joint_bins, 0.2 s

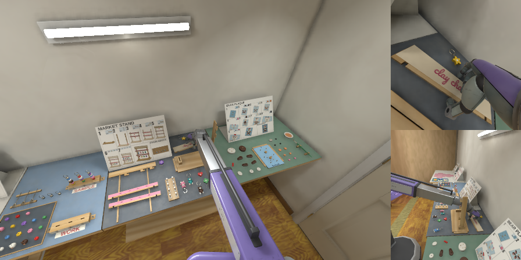R joints -13 76 255 12 -40 -20, 853 224 5, 0 0 -100, 90 44 0, 35, tips 15 10 112, 16 85 113, 6 36 87, -9 32 78, -19 32 70. Torso joints 689. Base. Camera 62 173 878, 74 2 -67, 2 -100 0

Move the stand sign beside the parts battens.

128 127 129 128 129 128 80 128 132 123 128 125 123 128 128 128 128 128 128 128 128 128 128 128 128 128
